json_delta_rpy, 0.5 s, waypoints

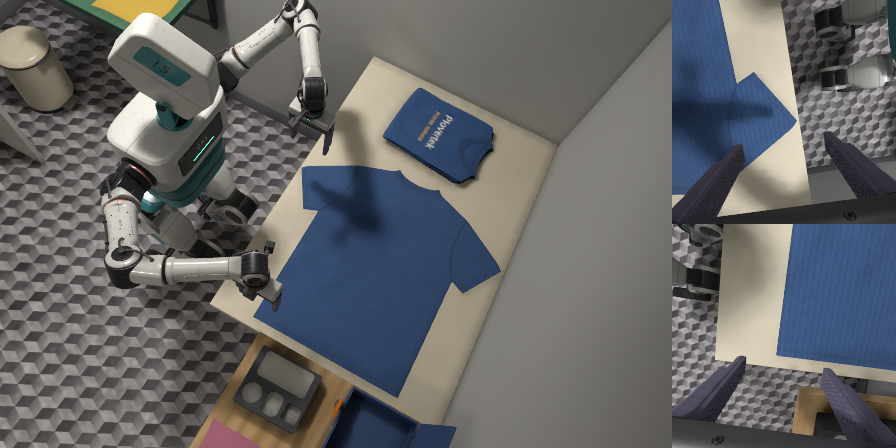R 518 -281 946, 0 0 -100, 100 0 0, 97. L 393 206 994, 0 0 -100, -100 0 0, 103. Base. Camera 789 -597 2405, -12 39 -91, 87 49 9

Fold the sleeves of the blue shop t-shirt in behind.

{"right": {"position": {"x": 7.0, "y": -2.4, "z": -64.1}, "rotation": {"roll": -0.1, "pitch": 0.1, "yaw": 0.0}, "grip": 0.56}, "left": {"position": {"x": 5.9, "y": 1.2, "z": -87.0}, "rotation": {"roll": 0.1, "pitch": 0.1, "yaw": 0.0}, "grip": 0.58}}
